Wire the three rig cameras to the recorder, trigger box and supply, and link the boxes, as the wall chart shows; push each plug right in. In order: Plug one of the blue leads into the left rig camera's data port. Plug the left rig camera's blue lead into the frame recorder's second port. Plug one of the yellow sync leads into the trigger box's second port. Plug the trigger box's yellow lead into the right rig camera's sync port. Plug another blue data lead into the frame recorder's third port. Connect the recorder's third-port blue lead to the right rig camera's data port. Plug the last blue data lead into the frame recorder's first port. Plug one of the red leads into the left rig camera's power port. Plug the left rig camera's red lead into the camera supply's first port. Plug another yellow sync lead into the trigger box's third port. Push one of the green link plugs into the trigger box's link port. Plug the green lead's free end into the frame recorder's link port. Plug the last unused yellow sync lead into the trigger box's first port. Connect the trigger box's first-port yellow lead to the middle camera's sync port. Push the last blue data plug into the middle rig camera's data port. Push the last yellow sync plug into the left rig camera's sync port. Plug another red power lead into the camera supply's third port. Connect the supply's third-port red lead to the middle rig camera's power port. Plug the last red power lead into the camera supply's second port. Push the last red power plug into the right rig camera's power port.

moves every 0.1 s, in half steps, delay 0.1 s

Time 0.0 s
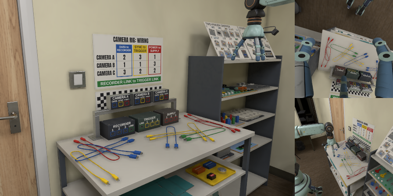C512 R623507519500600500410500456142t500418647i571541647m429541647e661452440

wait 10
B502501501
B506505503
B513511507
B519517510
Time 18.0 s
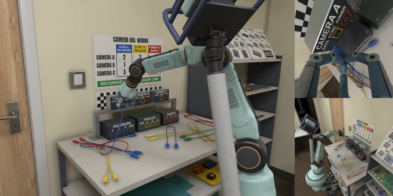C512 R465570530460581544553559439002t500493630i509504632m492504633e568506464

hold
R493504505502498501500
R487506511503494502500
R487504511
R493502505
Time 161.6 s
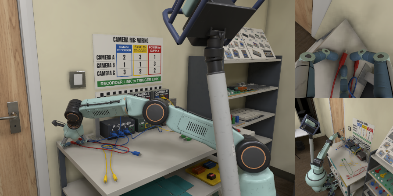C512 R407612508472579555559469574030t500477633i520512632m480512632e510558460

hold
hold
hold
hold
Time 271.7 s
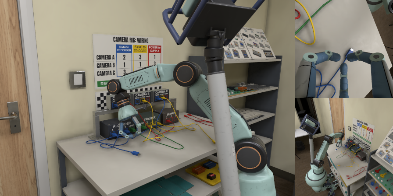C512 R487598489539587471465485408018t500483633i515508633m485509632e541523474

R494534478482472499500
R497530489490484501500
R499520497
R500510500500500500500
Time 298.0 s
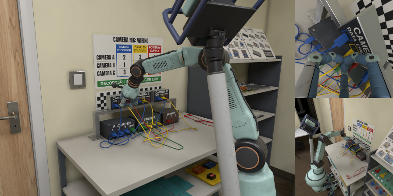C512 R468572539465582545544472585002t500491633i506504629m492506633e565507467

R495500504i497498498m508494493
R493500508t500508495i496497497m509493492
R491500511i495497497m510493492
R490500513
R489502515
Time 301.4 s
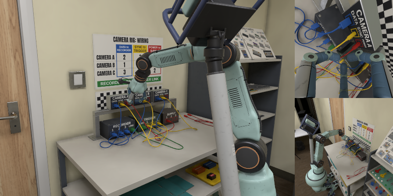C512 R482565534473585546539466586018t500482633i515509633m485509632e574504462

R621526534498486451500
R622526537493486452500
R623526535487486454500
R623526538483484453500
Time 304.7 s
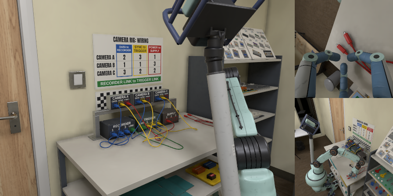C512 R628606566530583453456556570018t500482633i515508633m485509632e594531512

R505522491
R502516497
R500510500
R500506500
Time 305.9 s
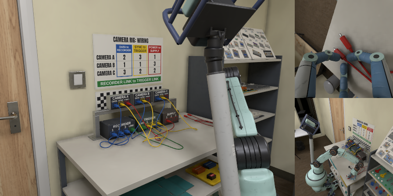C512 R630613563529583452457556571018t500482633i514507632m485508632e595530512

Rt500505500i496498501m505498500
R500504500t500499500i496498500m504498500
Ri495498500m504497500
Ri499500500m504497500
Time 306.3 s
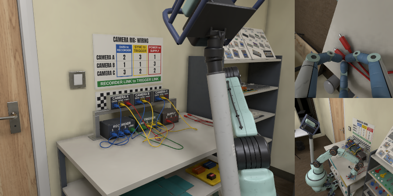C512 R630612563529583452457556571008t500487632i510505633m490506633e595530512

Rm504497500
Rt500502500i496499498m503499498
Rt500504498i493497496m505498495
Rt500506497i491496495m506497494
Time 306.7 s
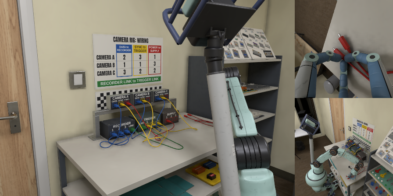C512 R630613563529583452457556571007t500485632i510504633m492504634e595530512

hold
R501504498
R501506498
Rt500502500m508497495
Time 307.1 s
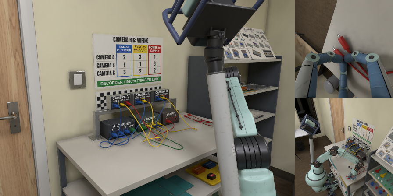C512 R630613563529583452457556571004t500489630i509503633m491503633e595530512

R498506499m508498496
Rm508498495
hold
hold
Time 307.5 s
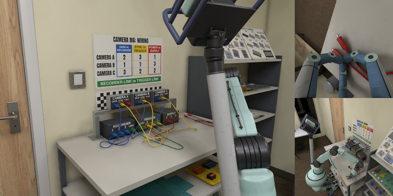C512 R629613562529583452457556571002t500491629i508502633m491502633e595530512

R501504498
R501500498
R501496498
R500488500
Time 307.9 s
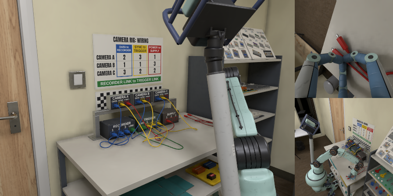C512 R629613562529583452457556571002t500491629i508502633m491502633e595530512

R500480500i493499496m508499496
R500472500t500500501i494499496m507499496
R500468500
R500470500
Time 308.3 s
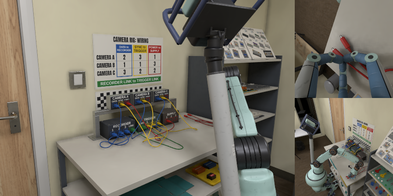C512 R630609562529583452457556571002t500491630i508502633m491502633e595529511

R500480500m507499496
R500490500
hold
hold
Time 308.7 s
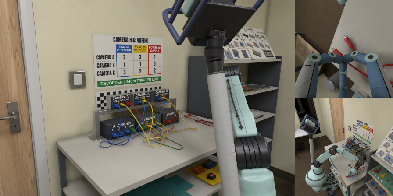C512 R630604562529583452457556571002t500491630i508502633m491502633e594528510

hold
R500488500
R497474501501504498500
R487460502510512499500
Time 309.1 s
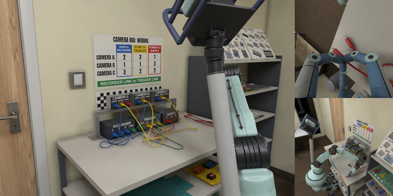C512 R629603562529583452458556571002t500491630i508502633m491502633e594528510

R475452507519524499500
R463448509527538497500
R453452510534548496500
R448454510533554498500
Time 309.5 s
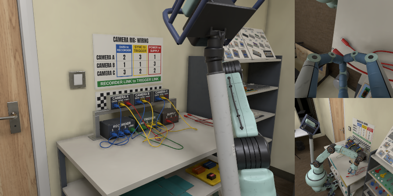C512 R624594564523588459472546584002t500491630i508502633m491502633e594523505

R448454510531558502500
R451458514529560505500t500501500i492498495m508498495
R449460513528562507500
R445472512526562508500
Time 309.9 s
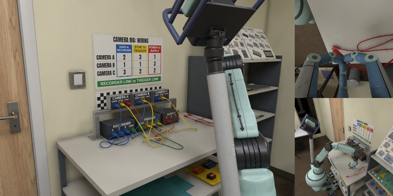C512 R611583567506597477518522596002t500491630i508502633m491502633e591517497

R445484512522562510500m509498494
R442494513518562513500t500501500
R441498515515562513500
R441498515514562515500
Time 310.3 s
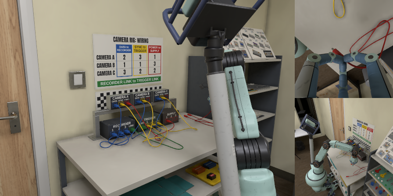C512 R598580571492599492559511580002t500491630i508502633m491502633e589512490

R442500513512564516500
R445500512509562517500
R445502512508562518500
R447510512506562522500
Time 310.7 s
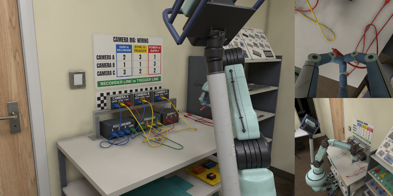C512 R585580574481598507588514546002t500491630i508502633m491502633e587509484

R450518511505562524500
R453526510503562523500
R456532509503562523500
R458536509501560523500
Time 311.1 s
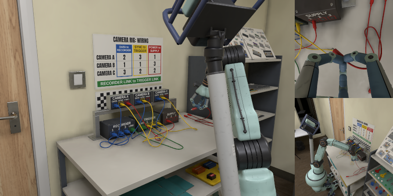C512 R574584577472594521596529502002t500491630i508502633m491502633e585507479

R461536508500558525500
R460538510499558527500
R461536508496558528500
R461536508496556528500
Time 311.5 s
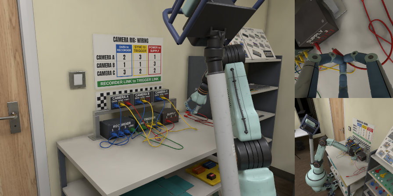C512 R566591580467589533583544466002t500491630i508502633m491502633e583506476

R465534510497550526500
R468532512498538520500
R474530513498522512500
R481528517499510506500m508498495
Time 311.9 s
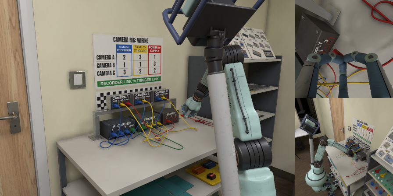C512 R558599582465583543556555438002t500491630i508502633m491502633e581507477

R486524517t500500501i493499496m507499496
R489518512
R493510508
R497504505i493498496m507498496
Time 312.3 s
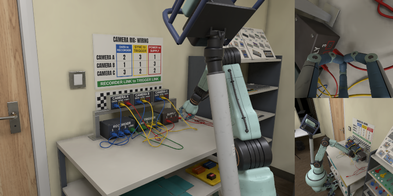C512 R555604586465583544551556435002t500491630i508503633m491503633e580509481

R499502502
hold
hold
R492502507
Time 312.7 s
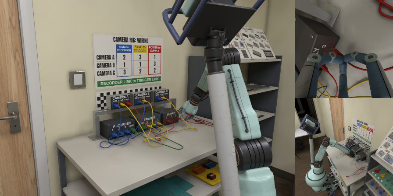C512 R554605586465583544552556435002t500491630i508502634m491502634e580509482

R486504513498502499500
R490504510
R494500506
R496502502t500501500
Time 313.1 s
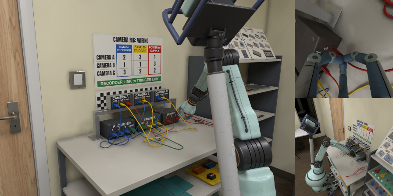C512 R552605588466583543551555434002t500491630i508502634m491502634e580510484

R496506500
R496506500
R496504500
R496502502
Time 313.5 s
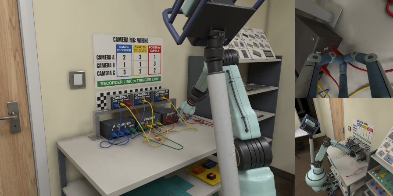C512 R551606588466583543551555434001t500491630i508503634m491503634e579511484

R495502504m508498495
R494500506i492498495
R495500509t500501500i492497494m509497494
R496500507i491496494
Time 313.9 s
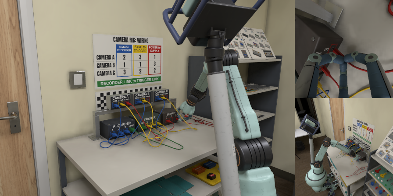C512 R551606588466583543551555434001t500492630i508504634m492503634e579511485

Rt500501500
hold
hold
R493498508t500502499i488494492m512494492
R492498509t500503498i488494491m512494491
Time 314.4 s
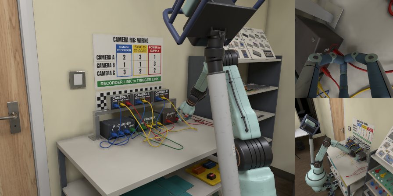C512 R551607589466583543551555434001t500493630i508504634m492504634e579511485

R491498511
R490498513
R488498514
R487500515t500502499
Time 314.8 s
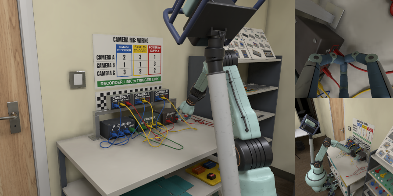C512 R550606589466583543551555434001t500493630i508505634m492505634e579512486

hold
hold
hold
R495500504
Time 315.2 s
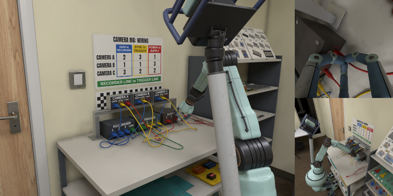C512 R549606590466583543551555434001t500494629i508505634m492505634e579512487

R499500502
R501502498
R502500497
R502500497t500499500i492496494m508496494
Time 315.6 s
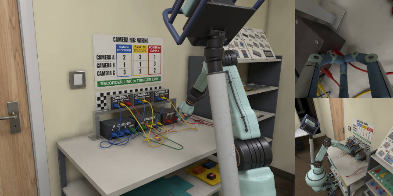C512 R550606590465583543551556434001t500493630i508504634m492504634e579512486

R502500497t500494502i500502497m500502497
R505498496t500491503i506505499m494505499
R506494494t500491503i507506499m493506499
R506486494
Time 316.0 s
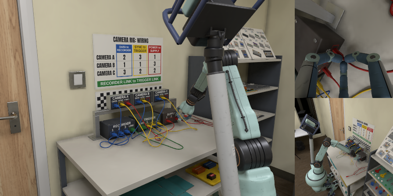C512 R550606589466583543551555434006t500488632i509505632m491505632e579511485

R507480492t500498500i503502500
R507476492i500501500
R505472491
R503482495
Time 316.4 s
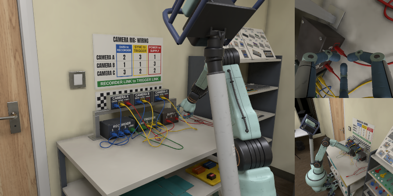C512 R552601587465583544551556435019t500482633i515509632m485509632e580510483

hold
R502500501
Rt500501500
hold
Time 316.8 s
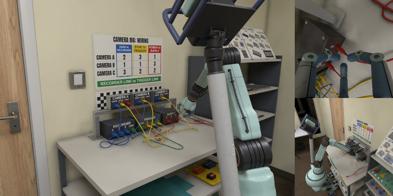C512 R552600587466583543551555434019t500482633i515509632m485509632e580509481

hold
hold
hold
hold
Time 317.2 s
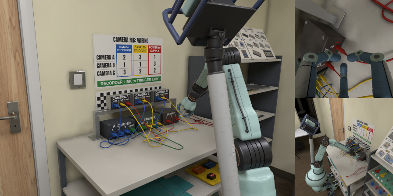C512 R552600587466583543551555434018t500483633i515509632m485509632e580509481

hold
R503488495501498498500
R509478489501496498500
R518470485502486492500
R522472485503474486500
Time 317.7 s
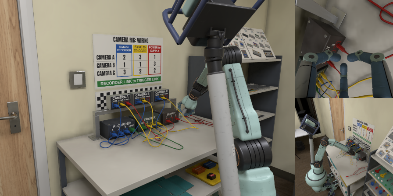C512 R554596585466583543554555436018t500483633i515509632m485509632e580508479

R524480490507460479500
R525488493509450475500
R525492493510444474500
R525492496510444474500
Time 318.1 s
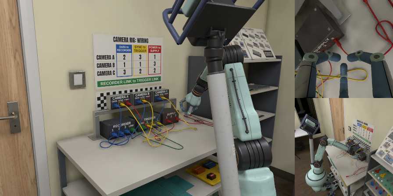C512 R559592583466587537579547461018t500483633i515509632m485509632e582507477

R526494494509442473500
R525494493508442474500
R526494494508442477500
R525494496507442479500
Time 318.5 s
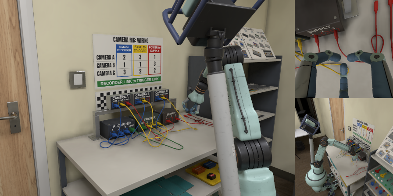C512 R565591581469591529595531503018t500483633i515509632m485509632e582507479

R524494495506442478500
R525492493506442478500
R526492494506440481500
R526494494505440482500
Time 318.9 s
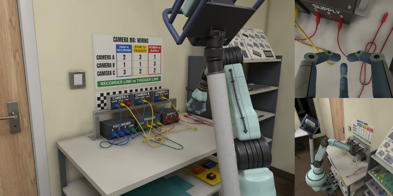C512 R569590580472594522590517541018t500483633i515509632m485509632e583508481

R526496494504438481500
R526498494503438483500
R526498494502438485500
R526500494502438485500
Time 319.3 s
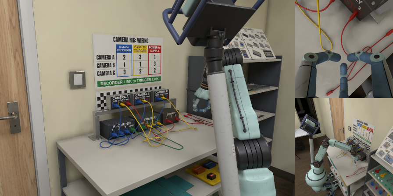C512 R576589578477597512558504581018t500483633i515509632m485509632e584510484

R526500494501438487500
R526500494500438488500
R526500494500438488500
R526500494497438489500
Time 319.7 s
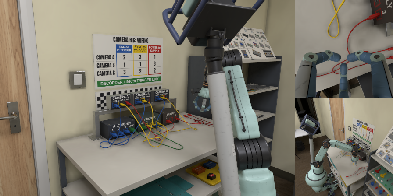C512 R582589576483598503515499599018t500483633i515509632m485509632e585511488

R526500494496438491500
R526502494495436493500
R527500492494436494500
R527500492492438493500
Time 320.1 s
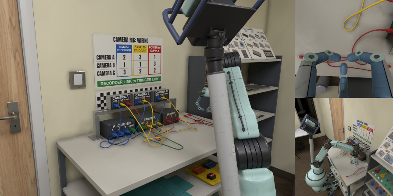C512 R588589575490599494468503595018t500483633i515509632m485509632e586514491

R529500493491438495500
R528500495490438497500
R529500493489438499500
R527502492488438500500
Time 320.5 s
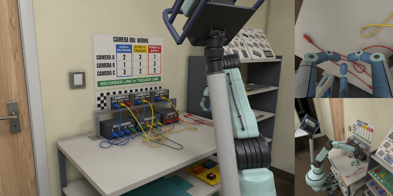C512 R595589573498599485428509569018t500483633i515509632m485509632e587516495

R526502494487438502500
R529506493485436503500
R529508493484438505500
R526510494482440504500
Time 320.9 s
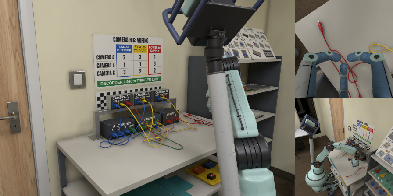C512 R600589571504597476406512533018t500483633i515509632m485509632e589519499

R526510494481440505500
R527510492479440509500
R529510493478440510500
R528510495480442511500
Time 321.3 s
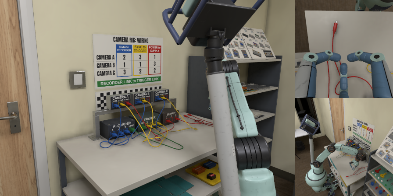C512 R607591569513593465402506481018t500483633i515509632m485509632e590523504

R529510493476442514500
R527510492473444515500
R529512493472444516500
R526512494475448516500
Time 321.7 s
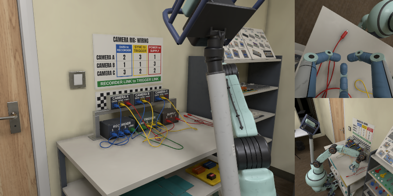C512 R613593568519588457416492446018t500483633i515509632m485509632e591527508

R522518494479460513500
R515526494485472510500
R508526498493486505500
R503520499
